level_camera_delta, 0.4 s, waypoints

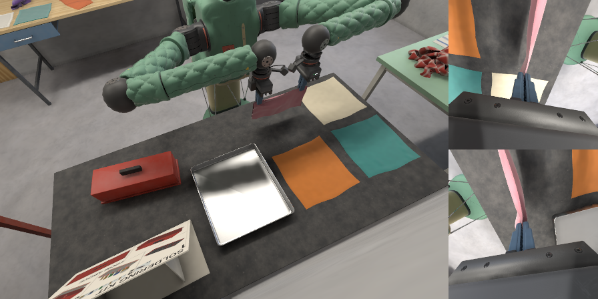R 95 637 637, 0 100 0, 33 0 -95, 2. L 280 637 703, 0 100 0, -33 0 94, 2. Base. Camera 805, -6 84 53, 100 8 0

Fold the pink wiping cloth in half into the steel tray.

R488501465496500498499 L488500466496500498501 B500500500
